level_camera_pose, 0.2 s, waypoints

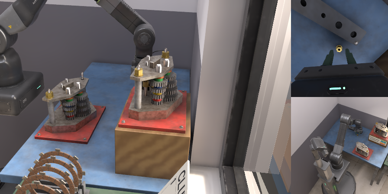R 6 523 1111, 0 100 0, 46 0 -89, 38. Base. Camera 566, 1 44 90, 100 -3 0
R502631528500600500546500411038 B500500500

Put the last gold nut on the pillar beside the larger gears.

R502637528500600500559500419038
